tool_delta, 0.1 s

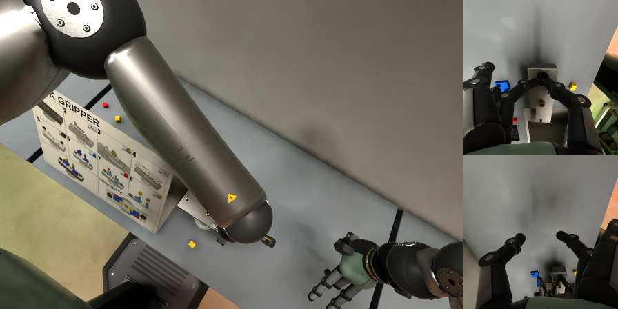R 319 576 -39, 0 100 -1, -52 -1 -85, 52, tips 0 -35 145, 23 103 129, 0 34 147, -23 103 129. L 70 636 44, 0 100 0, -56 0 -83, 7, tips 0 14 144, 23 -80 144, 0 -10 146, -23 -79 145. Base. Camera 1582, 11 93 36, 99 -11 0

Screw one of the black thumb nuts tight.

R500500500500500500499t500500500i500500500m500500500r500500500 L500501497500500473508t500505501i500482489m500493501r500482489 B500500500
